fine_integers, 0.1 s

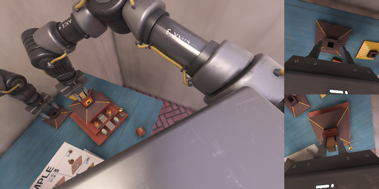R 512 78 212, 0 0 -100, 40 -91 0, 30. L 608 293 58, 0 0 -100, 60 -80 0, 58. Base. Camera 111 -31 717, 47 -24 -85, -46 -89 0
51212,7799,21207,-30731,-6494,8,2951,60807,29301,5816,-29776,-9962,33,5774,0,0,0

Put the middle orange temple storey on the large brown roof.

51235,7817,21987,-30729,-6497,18,2954,60808,29295,5817,-29773,-9962,30,5774,13,0,0
